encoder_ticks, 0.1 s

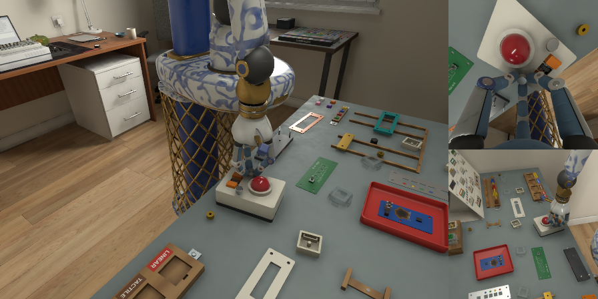R joints 47 38 15 133 -41 14 155, 330 -177 67, -1 1 -100, -87 -50 0, 13, tips 0 -17 148, 11 8 147, -12 6 147. Torso joints 584. Base. Camera 709 -555 480, -65 52 -56, 63 78 -2
2583,2485,2218,3556,1580,2208,3813,13,0,-17,148,11,8,147,-12,6,147,584,0,0,2048

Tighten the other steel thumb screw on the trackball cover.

2583,2486,2218,3553,1577,2209,3810,16,0,-18,148,13,9,147,-13,7,147,584,0,0,2048
